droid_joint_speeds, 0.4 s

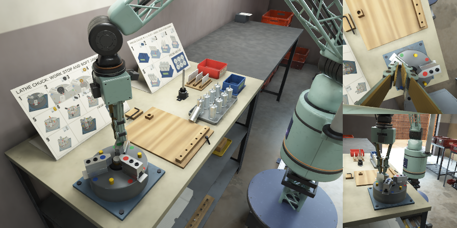R joints -51 45 81 0 54 169, 595 700 155, 0 0 -100, -88 47 0, 11. Torso joints 92. Base. Camera 94 1133 701, 45 -67 -58, -83 -56 1

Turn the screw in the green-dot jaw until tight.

[0.00, 0.00, 0.00, -0.01, 0.00, 0.00, 0.85, 0.000, 0.000, 0.000, 0.000]
